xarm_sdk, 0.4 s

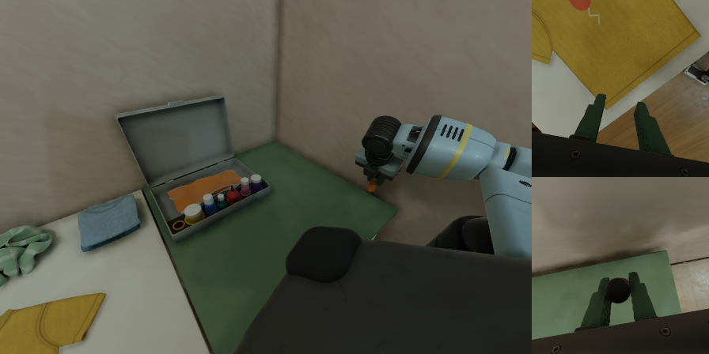R 200 -684 880, -11 -46 -88, -97 24 0, 23. L 422 300 947, 21 0 -98, -92 -34 -20, 37. Base. Head -53 37. Camera 184 -69 1269, 48 -64 -60, -80 -60 0
right.set_servo_cartesian([199.7, -683.9, 879.5, -179.9, -28.1, -103.9])
right.set_gripper_position(175)
left.set_servo_cartesian([422.2, 299.8, 946.6, -168.7, -4.3, -70.4])
left.set_gripper_position(287)
base.move(0.0, 0.0, 0.0)
head.move(-53.1, 37.1)

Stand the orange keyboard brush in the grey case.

right.set_servo_cartesian([259.4, -617.3, 901.1, -179.4, -28.3, -101.7])
right.set_gripper_position(3)
left.set_servo_cartesian([422.6, 299.8, 946.1, -168.7, -4.3, -70.4])
head.move(-53.0, 37.1)
